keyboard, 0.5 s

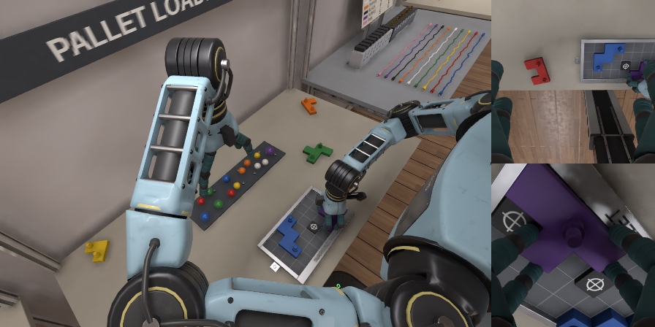R 210 761 398, -1 100 -1, 4 -1 -100, 56, tips 20 -36 130, 19 37 131, -19 37 131, -19 -36 131. L -80 389 328, 0 100 0, 69 0 72, 112, tips 19 66 131, 19 -66 131, -19 -66 131, -19 66 131. Base. Camera 1651, -6 76 65, 100 8 0

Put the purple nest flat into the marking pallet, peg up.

R> f1 z13 thumb 2 -35 6 index 0 51 15 middle 0 51 15 ring 0 -50 15
